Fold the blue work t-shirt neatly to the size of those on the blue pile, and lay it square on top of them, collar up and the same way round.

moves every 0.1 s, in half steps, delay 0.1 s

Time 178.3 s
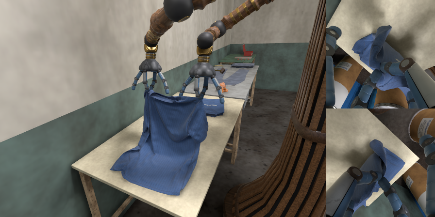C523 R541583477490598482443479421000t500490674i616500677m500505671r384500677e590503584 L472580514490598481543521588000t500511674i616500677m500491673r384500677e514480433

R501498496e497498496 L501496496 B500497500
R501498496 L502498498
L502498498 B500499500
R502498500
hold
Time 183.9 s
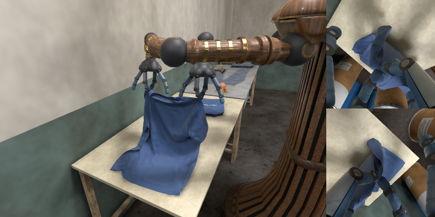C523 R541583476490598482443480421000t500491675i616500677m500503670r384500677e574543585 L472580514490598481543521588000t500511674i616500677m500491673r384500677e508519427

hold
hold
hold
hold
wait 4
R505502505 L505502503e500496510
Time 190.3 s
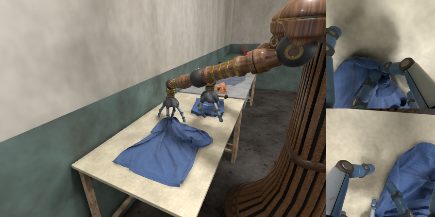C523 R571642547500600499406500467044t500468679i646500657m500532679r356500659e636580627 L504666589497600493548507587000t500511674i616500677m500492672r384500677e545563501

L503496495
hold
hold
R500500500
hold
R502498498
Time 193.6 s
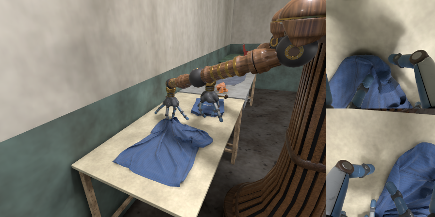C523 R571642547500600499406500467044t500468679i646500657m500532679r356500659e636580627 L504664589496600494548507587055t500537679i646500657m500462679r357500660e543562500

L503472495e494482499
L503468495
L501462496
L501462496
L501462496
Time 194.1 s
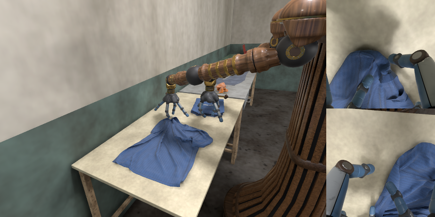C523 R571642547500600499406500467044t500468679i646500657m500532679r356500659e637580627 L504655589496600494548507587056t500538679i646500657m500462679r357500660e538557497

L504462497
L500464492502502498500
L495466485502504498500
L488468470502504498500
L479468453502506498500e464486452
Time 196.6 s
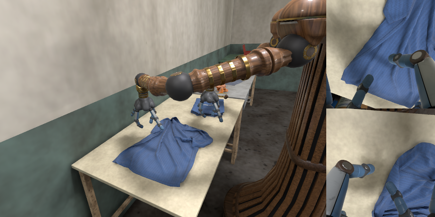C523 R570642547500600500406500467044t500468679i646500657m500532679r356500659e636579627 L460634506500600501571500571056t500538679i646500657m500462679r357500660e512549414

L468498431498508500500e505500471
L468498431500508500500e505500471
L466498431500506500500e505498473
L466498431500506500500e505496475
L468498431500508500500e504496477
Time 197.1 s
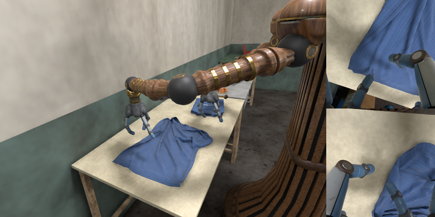C523 R570642547500600500406500467044t500468679i646500657m500532679r356500659e636579627 L450634487500600500576500565056t500538679i646500657m500462679r357500660e514548403

L468498431498508500500e504500481
L469498435498506500500e507502482
L472498438500506500500e503496485
L475498446500506500500
L479496453500506502500
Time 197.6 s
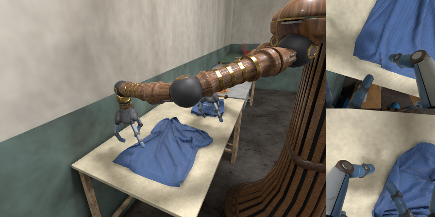C523 R570642547500600500406500467044t500468679i646500657m500532679r356500659e636579627 L441635468501600500580499559056t500538679i646500657m500462679r357500660e515547395

L482496459
L485496466498502500500
L489498474498504500500
L492498479
L497498486
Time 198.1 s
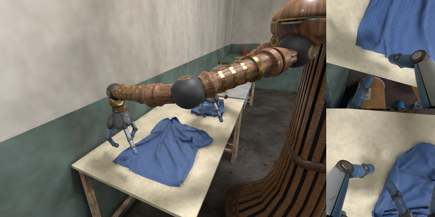C523 R570642547500600500406500467044t500468679i646500657m500532679r356500659e636579627 L436635458500600500583500556056t500538679i646500657m500462679r357500660e516547393

L498496492
hold
L502498500
hold
hold
hold
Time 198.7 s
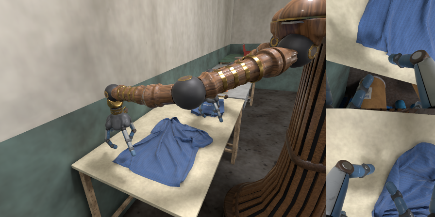C523 R570642547500600500406500467044t500468679i646500657m500532679r356500659e636579627 L435635457500600500583500556056t500538679i646500657m500462679r357500660e517547392

hold
L504496501
L505496505
hold
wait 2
B500503500
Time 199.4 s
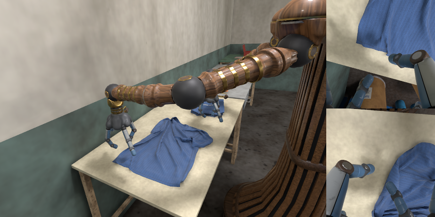C523 R570642547500600500406500467044t500468679i646500657m500532679r356500659e636579627 L435634457500600500583500556056t500538679i646500657m500462679r357500660e516547392

B500512500
B500526500
B500537500
B500541500
B500537501
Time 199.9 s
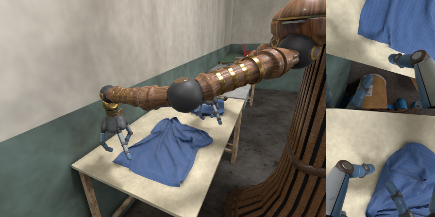C523 R564642533500600499406500467044t500468679i646500657m500532679r356500659e630579614 L429635444500600500583500556056t500538679i646500657m500462679r357500660e510547379

B500526501
B500511500
hold
hold
hold
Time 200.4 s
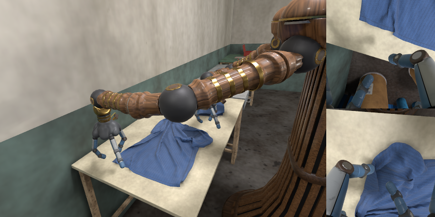C523 R562642528500600499406500467044t500468679i646500657m500532679r356500659e628579608 L426634439500600500583500556056t500538679i646500657m500462679r357500660e507547373

hold
hold
hold
hold
hold
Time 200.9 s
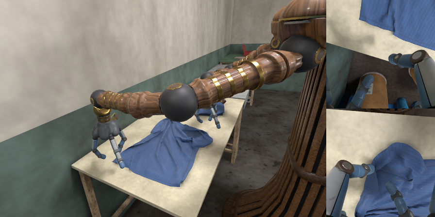C523 R561642527500600500406500467044t500468679i646500657m500532679r356500659e627579608 L426635437500600500583500556056t500538679i646500657m500462679r357500660e507547373

hold
R499498496500498500500t500497500m500503500 L502498502t500502500m500498500
R496498489500494500500t500492500m500508500 L502500502
R492500479500490500500 L501504506500502500500
R486500468500486500500 L502504510
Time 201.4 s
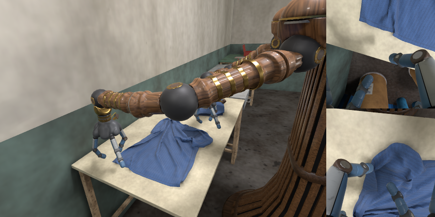C523 R560642525500600500407500463056t500461679i646500657m500538679r356500659e624579607 L426635438500600500583500556059t500539679i646500657m500460679r357500660e507548374

R480498457500480500500 L503506514500502500500
R474498450500476502500 L503508516500504500500
R468500441500472502500 L502512520500504500500
R465500433500468500500 L503514524500504502500
R465500431498466500500e426484455 L501514524500506502500
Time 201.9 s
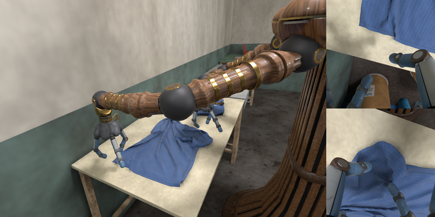C523 R551642509501600500419501441060t500460679i646500657m500539679r356500659e606578597 L426639443500600500585500553060t500540679i646500657m500460679r357500660e506550378

R465498431498468502500e430482454 L501514526500506500500
R465498431498468502500e433486450 L503514528500506500500
R465500431498466502500e437488447 L503516528500506500500
R465500433498466502500e441486446 L501514528500506502500
R465500431498468502500e442484444 L501514526500506502500
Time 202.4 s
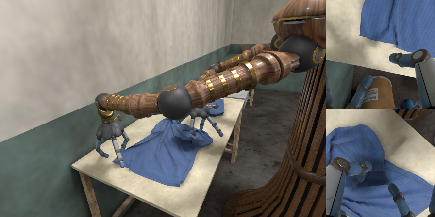C523 R540642490501600500443501418060t500460679i646500657m500539679r356500659e587573583 L425644450500600500588500548060t500540679i646500657m500460679r357500660e505552385

R465500431498468502500 L503516526500506500500
R465500431500468502500 L503516526500506500500
R465500431500468502500 L501516526
R465500431498468502500 L501514528498504502500
R463500434498468502500e459482436 L501514526498506502500
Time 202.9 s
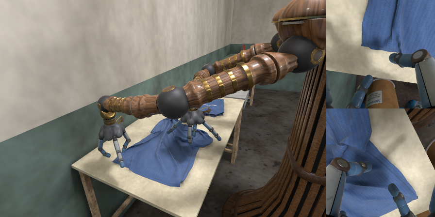C523 R529643470500600501471501404060t500460679i646500657m500539679r356500659e572569565 L425649458500600500590500544060t500540679i646500657m500460679r357500660e504555393

R463500434498468502500e461478432 L501514528500506500500
R463504432498470502500e466484429 L503516526500506500500
R465510431498472502500e470490426 L503516526500506502500
R465518431498472502500 L501516526500506502500
R463526432498472502500 L501514526500506502500
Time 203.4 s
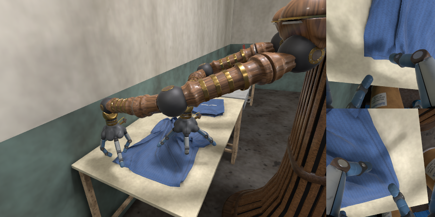C523 R517646451501600500500500400060t500460679i646500657m500539679r356500659e562564544 L424654465500600500592500538060t500540679i646500657m500460679r357500660e504557401

R463532434498474502500 L503514526500506500500
R463536436498474502500 L503512524500504500500
R466536439498476502500e491500418 L502510520498504502500
R471534446498478502500e494498424 L503508518498504502500
R476528458499482504500 L503506514
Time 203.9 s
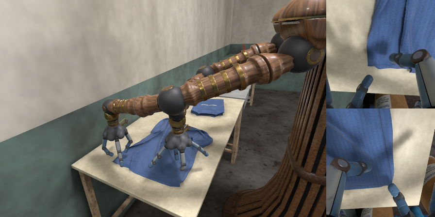C523 R507656433501600500525500403060t500460679i646500657m500539679r356500659e559564521 L424658471500600500594500534060t500540679i646500657m500460679r357500660e504559409

R482520469499488504500 L504504511500502500500
R488512482498492502500 L503502507
R494508491500496502500 L503500506
R499504496500498502500
R502500500
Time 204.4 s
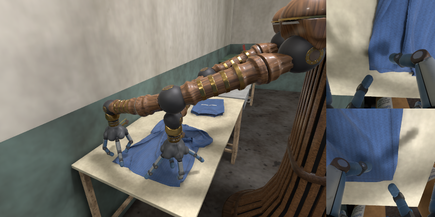C523 R503659427501600500533500405060t500460679i646500657m500539679r356500659e559565512 L424660473500600500594500533060t500540679i646500657m500460679r357500660e505559412

hold
hold
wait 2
R505498503 L504496499
hold
hold
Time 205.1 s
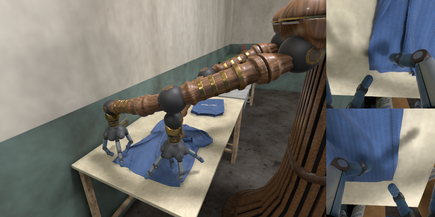C523 R503659428500600500533500405060t500460679i646500657m500539679r356500659e559565513 L424659472500600500594500533060t500540679i646500657m500460679r357500660e505559412

hold
R502504502 L506502501
R502510502 L506510501
R502520502 L506520501
R502528502 L506526501
R504532499 L506530501
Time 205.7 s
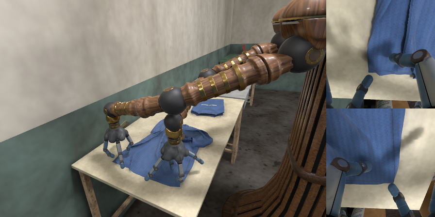C523 R503664428500600500532500405060t500460679i646500657m500539679r356500659e560568512 L424664473500600500594500533060t500540679i646500657m500460679r357500660e505562414

R502530500 L506530501e508512531
R504522499 L508522500e505508526
R504514501 L506512501e506508523
R502506502
hold
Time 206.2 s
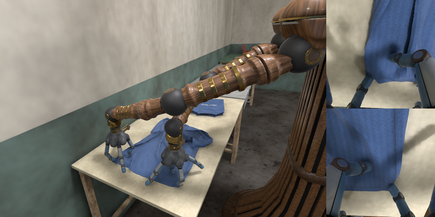C523 R503669427500600500533500405059t500460679i646500657m499538678r356500659e561570510 L425669473500600500594500533059t500539679i646500657m500460678r357500660e506564417

Rm501502501
hold
Rt500502500m500499500r498500498 Lt500499500m500502500r497500498
Rt500507498i496500503m500490497r501500501 Lt500494498i496500504m500508497r500500499
Rt500513495i493500505m500482493r505500504 Lt500489496i493500506m500515495r505500504
Rt500513495i492500506m500482493r508500507 L504502499t500490496i492500506m500514494r508500506
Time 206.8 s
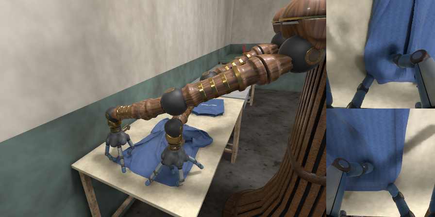C523 R503670428500600500532500405042t500468676i642500660m500529675r358500661e561570510 L425670473500600500594500533045t500532676i643500660m500468676r358500660e506564417

Rt500507498i492500506m500491497r508500507 Lt500495498i492500506m500508497r508500506
Rt500500501i493500505m500501502r508500506 Lt500500501i492500506m500500501r508500506
Rt500498502i492500505m500505504r507500505 Li492500505r508500505
Rt500497503i493500505m500506504 Lt500501502i492500505m500497503r508500505
Rm500505503r498500499 Lt500500501i492500505m500499501r508500505
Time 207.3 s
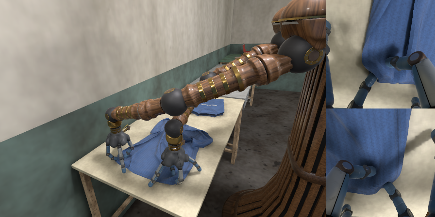C523 R503670428500600500533500405032t500473676i630500668m500524675r372500672e561570510 L425670473500600500594500533035t500528676i630500669m500473675r370500669e506564417

Rt500497502r494500496 Lt500498500i492500505m500502500r508500505
Rt500499501i498500502m500501501r493500495 Lt500497499i491500505m500505498r509500505
Rt500500501i497500502r496500497 Lt500494498i493500504m500509497r507500504
Rt500502500m500497500 Lt500493497m500510495
Rt500507497m500491496r499500499 Lt500490496i497500501m500513494r503500501
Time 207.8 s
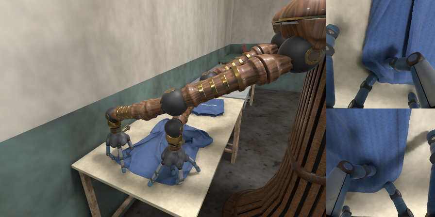C523 R503670428500600500532500405033t500473677i626500672m500525676r367500668e561570510 L425670473500600500594500533021t500522674i619500676m500481672r381500676e506564417

Rt500512494i496500502m500484492r500499500 Lt500490496m500512494
Rt500513494i494500503m500482491r501500501 Li498500500m500510496r502500500
Rt500508497i493500504m500489495r501500501 Lt500497499m500504499
Rt500507497i494500503m500491495 Lt500499501m500501501
Rt500504499m500496499r501500501 Lt500499502i500500501m500499503r500500501
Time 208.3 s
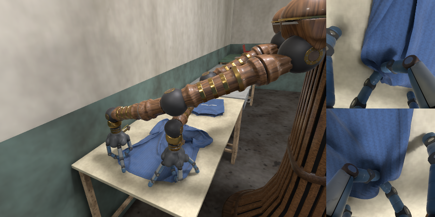C523 R503670428500600500533500405002t500486671i619500676m500508668r370500670e561570510 L425670473500600500594500533002t500514672i616500677m500492668r384500676e506564417

Rt500505499i497500501m500495499r501500500
Rt500505499i498500501m500496500 Lt500499502i499500501m500498504r501500501
Rt500505500m500497502r501500501 Lt500500502i502500499m500498503r498500499
Rt500504501i499500501m500499503r506500503 Lt500503502i514500492m500494504r486500492
Rt500502501m500501503r505500503 Lt500507503i517500491m500491505r483500491
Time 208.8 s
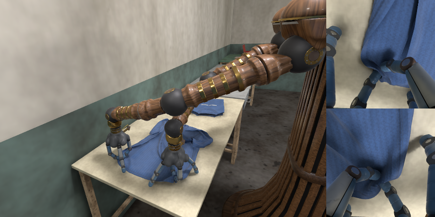C523 R503670428500600500532500405001t500487675i616500677m500508672r373500672e561570510 L425670473500600500594500533006t500513675i620500675m500488674r380500675e506564417

Rt500501501m500502503r502500501 Lt500508504i525500484m500490505r475500484
Rt500500501i503500498m500502502r497500498 Lt500505504i516500489m500495504r484500489
Rt500497502i515500492m500505503r489500493 Lt500501502i510500491m500499501r490500491
Rt500494503i524500485m500508504r482500487 Lt500497499i502500498m500506498r498500498
Rt500493503i521500486m500509504r482500486 Lt500494497i494500505m500509495r506500504
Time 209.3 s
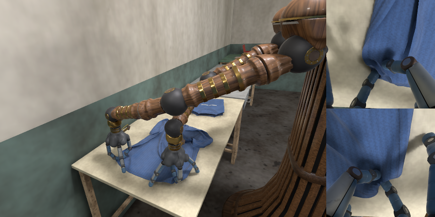C523 R503670427500600500533500405006t500486677i629500670m500512676r366500667e561570510 L425670473500600500594500533014t500517677i643500660m500483677r357500660e506564417

Rt500493502i515500489m500509503 Lt500496498i492500506m500506497r508500506
Rt500493502i509500493m500509503 Lt500500501i492500506m500500501r508500506
Rt500498501m500505502 Lt500501501i492500505m500498501r508500505
Rt500503499i501500500m500497499r501500501 Lt500497499i492500505m500504498r508500505
Rt500509496i494500505m500489495r506500505 Li492500505m500506497r508500505
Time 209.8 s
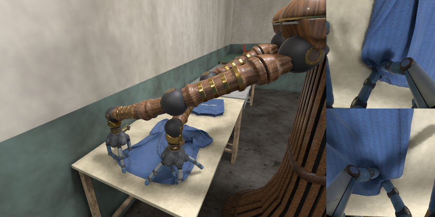C523 R503669427500600500533500405015t500483678i645500658m500517677r354500658e561570510 L425670473500600500594500533004t500512676i631500669m500488675r369500668e506564417

Rt500513493i492500506m500482490r508500506 Li492500505m500504498r507500504
Rt500513493i492500506m500482489r508500506 Lt500497498i492500505m500506497r507500504
Rt500516489i492500506m500477483r508500506 Lt500489493i495500503m500516489r505500503
Rt500517489i492500505m500476483r508500505 Lt500483488i496500502m500525481r505500503
Ri492500505m500476482r508500505 Lt500483488i497500501m500525481r505500503
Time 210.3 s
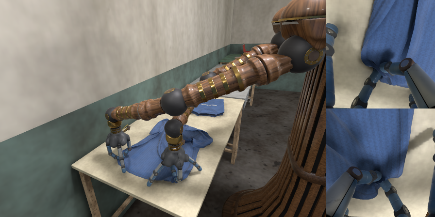C523 R503670428500600500532500405000t500490675i633500668m500509673r367500667e561570510 L425670473500600500594500533000t500510675i621500675m500491674r378500674e506564417

Ri492500505r508500505 Li496500502r505500502
Rt500517488i492500505r507500504 Li496500501r504500502
Ri491500505r507500504 Li497500501
Ri491500504r507500504
Ri493500503r506500503
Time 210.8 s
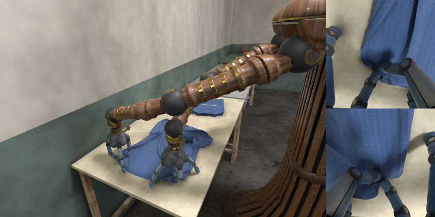C523 R503670428500600500532500405000t500490675i620500675m500509673r378500673e561570510 L425670473500600500594500533000t500510674i616500677m500491674r384500677e506564417

Rr506500503
R504496501r505500503 L504494499
R504492501r503500502 L504490501r501500500
R505486503500502500500 L506484501
R507480507 L508478500500498500500
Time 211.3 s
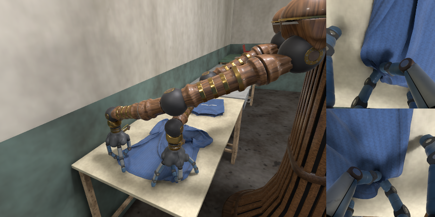C523 R503669428500600500532500405000t500490675i616500677m500509673r384500677e561570511 L425669473500600500594500533000t500510674i616500677m500491674r385500677e506563416

R510470510500504500500e493486516 L509470502500496500500
R512464510500504500500e494484520 L511462506500496500500
R515458513500504500500e495484527 L513456506500496500500
R517452515500506500500 L514450508500494500500
R518450519500506500500 L514448510500494500500
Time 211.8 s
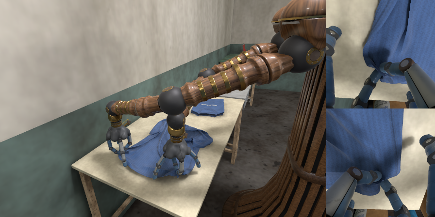C523 R506658431499600500528500404000t500490675i616500677m500509673r384500677e559566519 L427658474500600499593501537000t500510674i616500676m500491674r385500677e504559409

R518450519500506498500 L517450513502494500500
R518448521500506498500 L517448513502494498500e495478495
R519448523500508498500 L517446513502492498500e492474500
R521450525500508498500 L517448517502492498500
R523450526502510498500e498482531 L520448519504492497500
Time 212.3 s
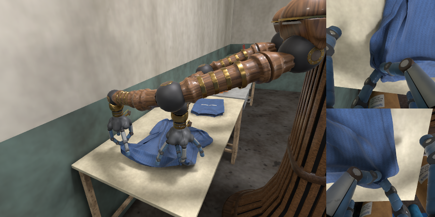C523 R511645437499600499521499402000t500490675i616500677m500509673r384500677e558562530 L431645478500600501590499544000t500510674i616500676m500491674r385500677e502552404

R524448528502510500500e496476531 L521448523505490495500
R524448530500510500500e498480535 L521446525505490495500
R525448534500510498500e501484538 L524446528504490497500
R527448536500510498500 L526446530504490497500
R527446536500510498500 L527448534503490495500
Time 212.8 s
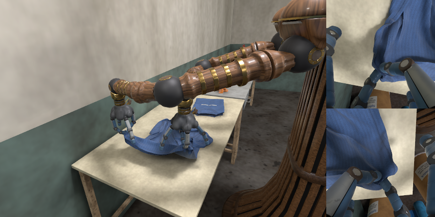C523 R518630445499600499511499401000t500490675i616500677m500509673r384500677e559556542 L437630485503600505585495552000t500510674i616500676m500491674r385500677e501547401

R528446538502508498500 L527446536506490497500
R530448541502508498500 L529446537506490497500e494478513
R532448541502510498500 L530446539503490495500
R533446543502510498500e508478543 L531446543503492495500
R531446547500510500500e511478547 L533446547506492497500
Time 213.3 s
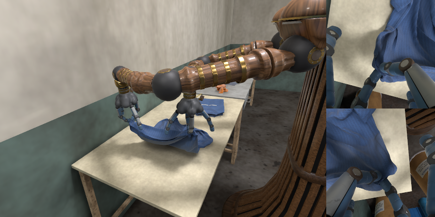C523 R526616456499600500502500400000t500490675i616500677m500509673r384500677e561552555 L444616496506599510580490560000t500510674i616500676m500491673r385500677e500541403

R532444549500510500500e513480548 L533444547506490497500
R534446549502510498500e515484546 L536446548504490497500
R533450547502510498500e514482542 L533448547504490497500
R531454543500508498500e512464541 L531452543504492497500
R525462536502506498500e510450541 L527462536504494497500
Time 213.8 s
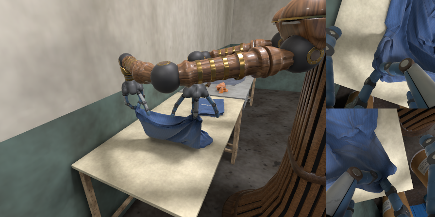C523 R534602469499600499493499400000t500490675i616500677m500509673r384500677e565545568 L453602509507599514574486566000t500510674i616500676m500491673r385500677e499536407

R520470531502506498500e508454529 L522470528504496497500
R516478519 L516478519502496498500
R510486512500502498500 L511486514
R505492507
L504496501
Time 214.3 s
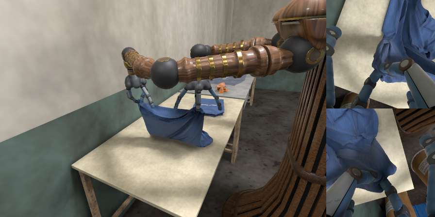C523 R537597474500600500489500401000t500490675i616500677m500509673r384500677e567538573 L456597514508599515571484568000t500510674i616500676m500491673r385500677e499534410

hold
R504498499
hold
hold
L503500504
hold
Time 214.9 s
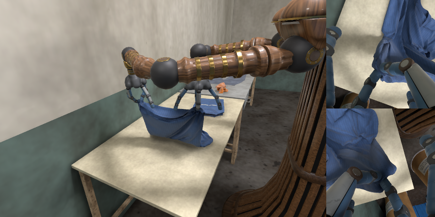C523 R537597474500600500489500401000t500490675i616500677m500509673r384500677e567538573 L456597514508599515571484568000t500510674i616500676m500491673r385500677e499534410

hold
hold
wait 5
R505496503 L505494503
R507490507 L507490507502500500500
R513482514 L511482514504500499500
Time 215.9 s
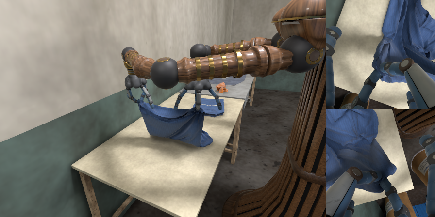C523 R538596475500600500489500401000t500490675i616500677m500509673r384500677e567538574 L456596514508598516571484568000t500510674i616500676m500491673r385500677e499534410

R516476519 L514476520504500499500
R521468526 L519466527504500499500
R524460532e516458532 L523460534506500497500
R530452539e522432541 L526452540507500497500
R533446545 L527444546509500496500
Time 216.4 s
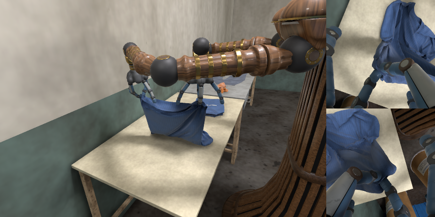C523 R542588482500600500489500401000t500490675i616500677m500509673r384500677e572528582 L460588521510597520571479567000t500510675i616500676m500491673r385500677e499531414

R535442546e533466545 L529442547509500496500e500482535
R533440547e535464544 L530440549509500494500e503480536
R534440549e541436545 L529440547511500494500e502480534
R533442547e545430544 L529442547511500496500
R533440545e544450540 L529440547509500496500
